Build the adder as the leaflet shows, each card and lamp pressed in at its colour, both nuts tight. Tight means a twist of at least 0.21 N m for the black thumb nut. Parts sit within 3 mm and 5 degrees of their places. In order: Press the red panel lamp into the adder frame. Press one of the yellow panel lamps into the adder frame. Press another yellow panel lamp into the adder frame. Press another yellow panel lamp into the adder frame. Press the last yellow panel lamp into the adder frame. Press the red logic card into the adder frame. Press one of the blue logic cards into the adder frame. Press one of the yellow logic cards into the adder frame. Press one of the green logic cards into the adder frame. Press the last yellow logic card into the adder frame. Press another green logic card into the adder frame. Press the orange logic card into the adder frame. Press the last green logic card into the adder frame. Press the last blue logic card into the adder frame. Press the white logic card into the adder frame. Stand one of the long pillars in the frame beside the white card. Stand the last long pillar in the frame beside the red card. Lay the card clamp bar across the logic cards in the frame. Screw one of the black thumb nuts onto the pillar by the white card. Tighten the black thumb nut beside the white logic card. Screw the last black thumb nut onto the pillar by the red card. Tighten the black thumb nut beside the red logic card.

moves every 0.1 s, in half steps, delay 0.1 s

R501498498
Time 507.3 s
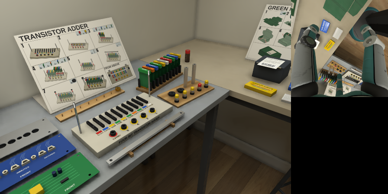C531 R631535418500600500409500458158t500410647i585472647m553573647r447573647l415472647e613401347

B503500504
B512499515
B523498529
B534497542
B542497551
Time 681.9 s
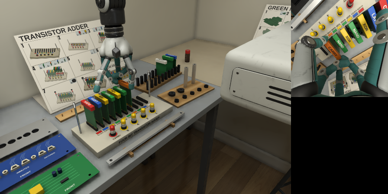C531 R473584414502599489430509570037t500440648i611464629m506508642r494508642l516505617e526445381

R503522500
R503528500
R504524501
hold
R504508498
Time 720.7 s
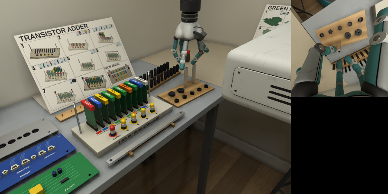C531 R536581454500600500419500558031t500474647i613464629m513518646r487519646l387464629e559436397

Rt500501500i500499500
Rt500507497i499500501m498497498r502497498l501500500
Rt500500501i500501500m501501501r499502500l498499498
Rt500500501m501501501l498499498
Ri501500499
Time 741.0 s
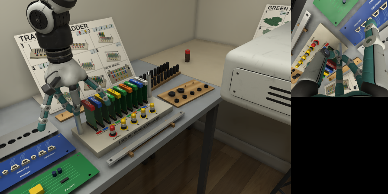C531 R444584377502600502443499582010t500487646i596469642m507510646r492510647l412471645e512448358

Rt499511494m495493496r506489494
Rt500504498m498498499r502496498
Rt500499500m500501500r500501500
hold
Rt500499499m501501499r500500499
R503500500r499500499
R503494500t500497499m502502499r498502499
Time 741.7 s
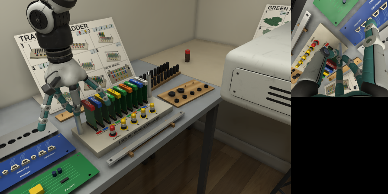C531 R444584377502600502443499582013t500484646i596469642m508511646r491512647l412471645e512448358

R503472500t500493500i505498496m504506500r495507500l492497496
R504442501t500489501i509497494m506508501r493509500l484495491
R507412501t500493501i513496490r495507500l486495492
R516400500500498500500l487496491
R538420500500496500500i508498493m502502500l489496491
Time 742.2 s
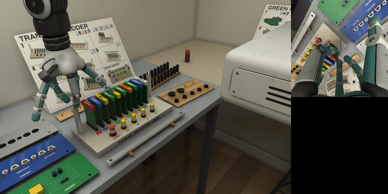C531 R445571377501600502443499582033t500475647i606466636m513519647r485520646l398467638e520439356

R564454500498494499500i505498495l491497493
R588494499497492500500i504499497l494498495
R602524501499490502500
R609540499500490500500
R608544500498490499500l498499498
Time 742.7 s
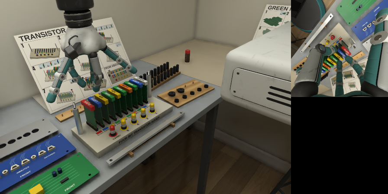C531 R462566377501600502438499579034t500475647i613464629m515520646r485520646l389464631e530430355

R604550499497490500500
R598558500499492502500
R589570498500492500500l499500499
R578580499500494500500
R558590501500496500500
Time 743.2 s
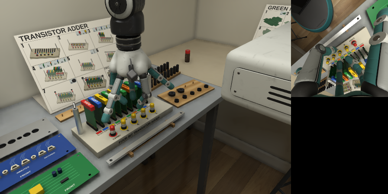C531 R491583376500600500431500573034t500475647i613464629m515520646r485520646l388463630e532430360

R541594500500496500500l498500498
R521576499
R508550499l497499497
R504522501
hold
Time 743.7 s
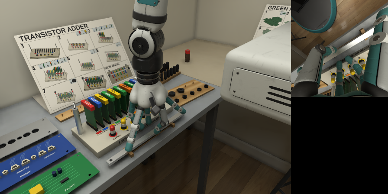C531 R498602376500600500430500571034t500475647i613464629m515520646r485520646l389464631e521441366

R503498500
hold
hold
hold
R503514500t500504500m498498500r502498500l499500499
R501528498t500506500m497496500r503497500
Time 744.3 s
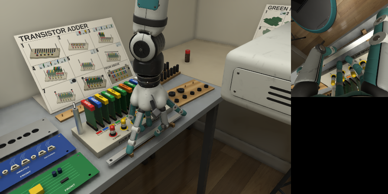C531 R498603376500600500430500571034t500475647i613464629m515520646r485520646l388464630e520442366

R500524500r503497500
Rt500506500m497496500r503496500l498499498
R503498500499500502500t500506500m497496500r503496500
Rt500506500m497496500r503496500
Rt500506500m497496500r503496500
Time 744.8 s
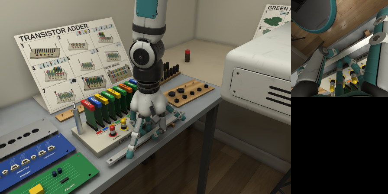C531 R498607376500600500430500571020t500484647i613464629m511515647r489516647l388464630e518445367

Rt500501499m499499499r503496500
Rt500503499m499498499r500499500
Rt500514491i498500501m493490493r506491493l501500501
Rt500525483i496501504m487482487r511483487l504501503
Rt500531476i494502505m484476481r515477481l507502506
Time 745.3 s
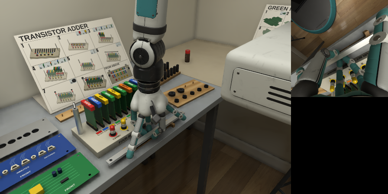C531 R497607376500600500430500571013t500487646i611464631m508513646r492513646l389464631e518445367

Ri494502505m486477482
Rt500529478i494502505m488477483r513478483l506502505
R503492500i494502505l506502505
R502470501i494502504m489477483r512478483l506502505
R499444504i494502504l506502504
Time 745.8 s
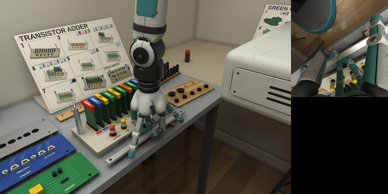C531 R497605376500600500430500571012t500487646i602467638m506513646r493513645l398467638e520443367

R486418517i494502504m489476483l502501502
R473404530i493502504r511478483l501501501
R460402543m490476483l502501501
R453408549l502500501
R445416556i496501502l501500500
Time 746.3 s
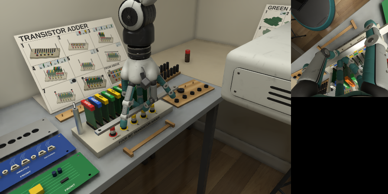C531 R491584383499600500430500571012t500487646i594469643m507513646r493513645l402468641e531431363

R440426562i496501502m490476483r510478484l502501501
R437436565
R440448565i497501501m491476483r510477484l504501502
R451480551
R465512536r509477484l503501502
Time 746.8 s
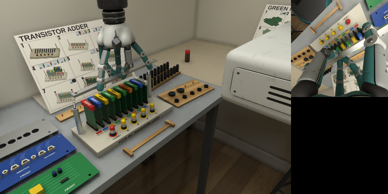C531 R473567401500600500430500571012t500487646i589471645m507512646r493513645l406469643e534430366

R484532520m491475483l503501502
R495534509
R503522500l501500500
hold
hold
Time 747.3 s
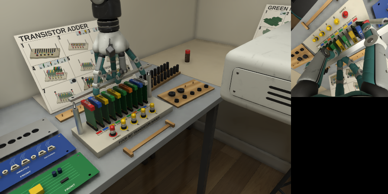C531 R471574403500600500430500571012t500487646i589471645m507512646r493512645l409470644e530435370

Rm492475483r508477484l502501500
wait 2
R503498500
R503500500
R503502500497500500500
R502502501496500499500m493475483l500500501
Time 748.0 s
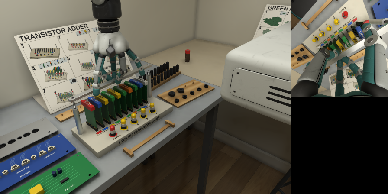C531 R471575403500600499430500571012t500487646i589471645m507512646r493512645l411471644e530435370

R502502501496500499500
R503504500
R503504500497500500500m493475483r507476484
R504504501497500500500
R504506501497500500500
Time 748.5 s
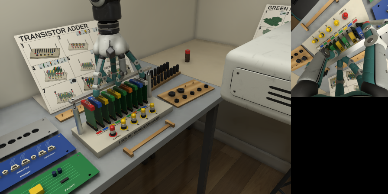C531 R471576403500600496430503571012t500487646i589471645m507512646r493512645l411471645e529437371

R503508500
R503508500m494475484r506476485
R503508500
R503508500
R503508500
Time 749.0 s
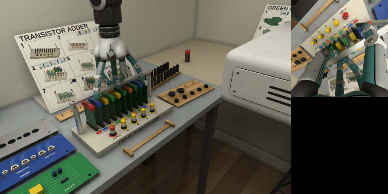C531 R471579403500600495430504571012t500487646i589471645m507512646r492512645l411471645e527438372

R503508500
R503508500
R502508501t500530477m495474484
R503506500
R503498500
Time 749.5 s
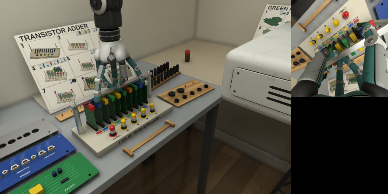C531 R471581403500600495430503571011t500486647i589471645m507511645r492511645l411471645e526439373

hold
Rm496475485r505477486
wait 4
R503500500
R503504500
R503506500
Rt500531476m497475485r504477486
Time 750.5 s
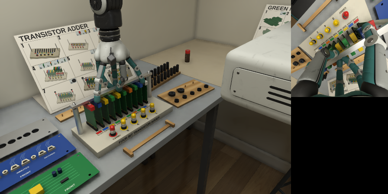C531 R471581403500600496430503571011t500486647i589471645m508511645r492511645l410471645e526439373

hold
R503498500
hold
Rm498476486r503478487
hold
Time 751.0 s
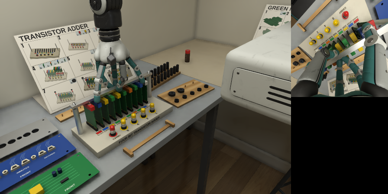C531 R471581403500600495430504571011t500486647i589471645m508511645r492511645l410471645e526439373

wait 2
Rt500517489m497488493r504490494
Rt500499500m500499500r500499500
Rm501500500r499500500
R503498500500502500500m501501500r499501500
Rt500501499
R503496500500500500500t500500499m501501500r499501500
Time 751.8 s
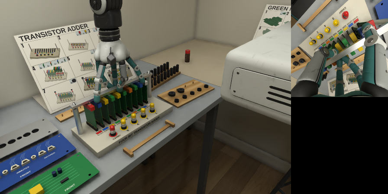C531 R471581403500600495431504572015t500483648i589471645m508512645r492512645l410471645e526439373

R504474501500496500500t500496499i502500499m504504500r496504500l498499499
R507450503500492500500t500491499i512496494m507508501r492509501l488496493
R520436511500478500500t500489500i516495491m508510501r492511501l484495490
R532440518500460500500t500492500m505507501r495507501l484495489
R541458528502442501500i511496491l488496491
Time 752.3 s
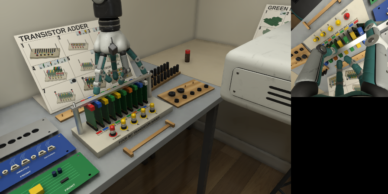C531 R473571405501600496422504563035t500474647i601467639m515520646r485521646l399467639e533433370

R550478533502428501500t500499500i509497492l491497493
R555492537500422500500i508498493l494498495
R557494538500420500500l497499497
R558498537502420501500i503499498
R556498535502422501500l499500499
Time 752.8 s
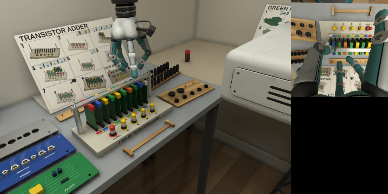C531 R487567414502600497400502501040t500471647i612464630m516522646r484522646l388464630e541429373

R555498537502422501500l497499497
R555498537502420501500
R557498538502420501500l497499497
R557498538502420501500
R556502535500420500500
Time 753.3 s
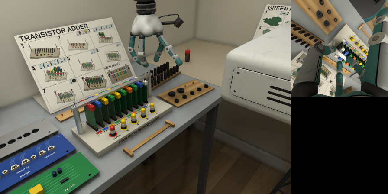C531 R501567424502600500425501434040t500471647i613463629m516522646r484522646l388464630e548427376

R556510535500422500500
R553536536499424502500
R550564533499430502500
R544586528500438500500
R538596523502448501500
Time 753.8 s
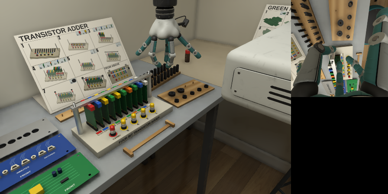C531 R514574432500600500478500402040t500471647i613463629m516522646r484522646l388464630e550430383

R527598517502460501500
R520594511502472501500
R512572504500486500500
R506546502500494500500
R503520500
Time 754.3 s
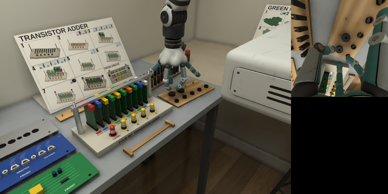C531 R520600437500600499511499401040t500471647i613463629m516522646r484522646l388464630e544446399

R503506497502500501500
hold
hold
hold
hold
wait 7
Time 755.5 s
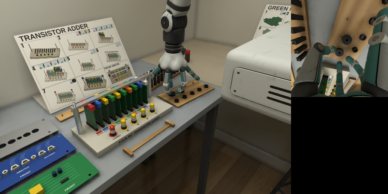C531 R520602436500600500511500401040t500471647i613463629m516522646r484522646l388464630e544447399

R501510498t500504500m498497500r501498501l499500499
R501522498t500505500m497496500r502497501
R502526501t500505500
R502522501t500505500m497496500r503495500
Rt500505500m497496500r504495500
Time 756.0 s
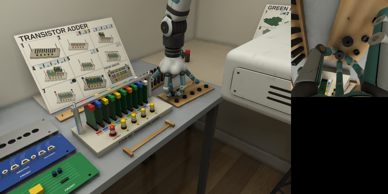C531 R520607437500600500511500401031t500477647i613463629m513518647r486520647l390464631e542451402

Rt500505500m497496500r504495499
Rt500505500m497496500r504495500
Rt500500499m500499500r502497500
Rt500507496i499500501m496494497r504494497l499499499
R501498498t500515491i496501503m492489492r508490492l502500501
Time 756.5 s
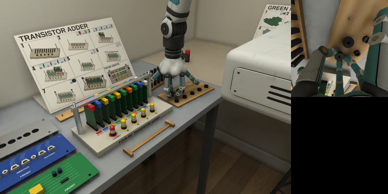C531 R520607436500600500511500401024t500479647i613463629m512516648r489516648l390464631e542451402

R501476498t500521488i493502506m489485489r510486489l505501504
R497446497500498500500t500519489r510487490l507502506
R482418493500492500500i494502505m490487491l506502505
R467402486500486500500i494502505l506502505
R459396484500484500500i494502505l505502504
